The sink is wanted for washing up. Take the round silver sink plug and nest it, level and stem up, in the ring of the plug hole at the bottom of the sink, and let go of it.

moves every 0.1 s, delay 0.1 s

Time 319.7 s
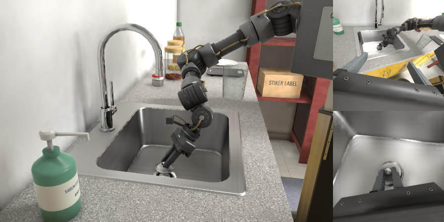C522 R498639457440579487479500598019e529563530 L602537397433547558566501575110e698536337

hold
hold
hold
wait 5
R501504500
R501509501
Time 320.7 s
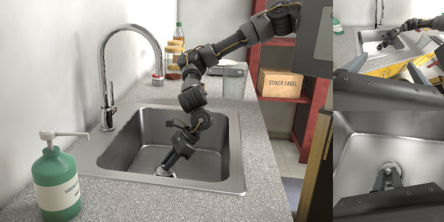C522 R498640457440579487479500598019e529563531 L602537397433547558566501575110e698536337

R501512501
R501513501
R502512500
R502510500
R501509501
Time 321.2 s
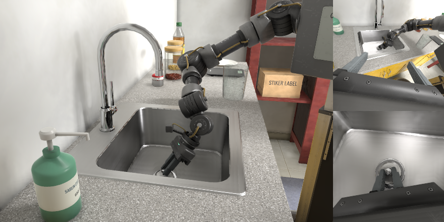C522 R498646457440579487479500598019e530565530 L602537397433547558566501575110e698536337

R502512501
R502516501
R502518501
R502519502
hold
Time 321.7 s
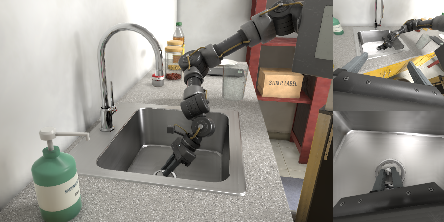C522 R498646457437576487480501598020e530565530 L603537398433546558566501575110e698536337

hold
hold
hold
R502510501501499498500
R501505501500500499500
R501502500
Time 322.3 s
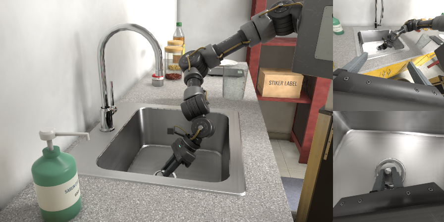C522 R498647457437577487480500598019e530565530 L602537397433547558566501575110e698536337

R501500500500500500500
R501499500
hold
hold
R501500500500500501521
hold
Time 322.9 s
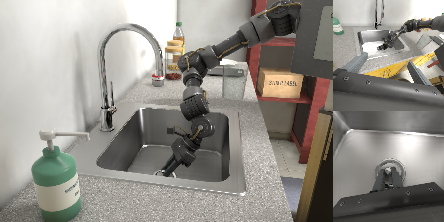C522 R498647457437577487480500598019e530565530 L602537397433547558566501575110e698536337

hold
hold
hold
R501500501
R502496501
R503491501
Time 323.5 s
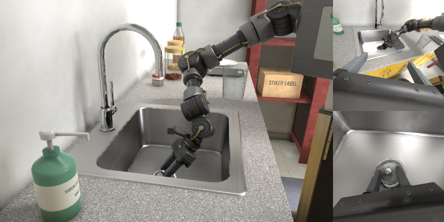C522 R498646457437576487480500598040e530565530 L602537397433547558566501575110e698536337

R504482501500499500500e497495497
R505473501500497500500
R505463500500493502500
R506459500499490503500
R504462499499489503500
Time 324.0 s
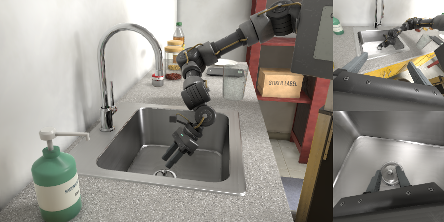C522 R500631457437575481472500596040e528560535 L602537397433547558566501575110e698536337

R503469499499490502500
R502480499500492501500
R502489499500495501500
R501495499
hold
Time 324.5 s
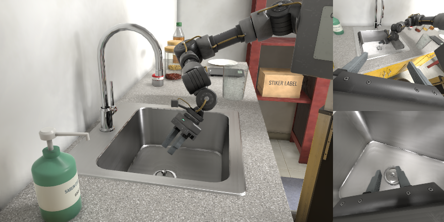C522 R500621457438573473460500592040e526554540 L602537397433547558566501575110e698536337

hold
hold
hold
hold
hold
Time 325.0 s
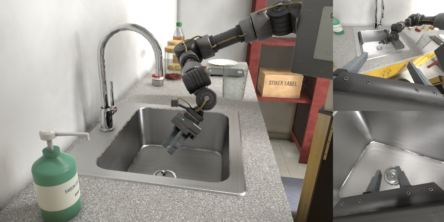C522 R500621457438573473460500592040e526554539 L602537397433547558566501575110e698536337

hold
hold
hold
hold
hold
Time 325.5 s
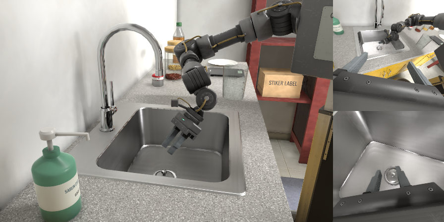C522 R500621457438573473460500592040e526554539 L602537397433547558566501575110e698536337

done
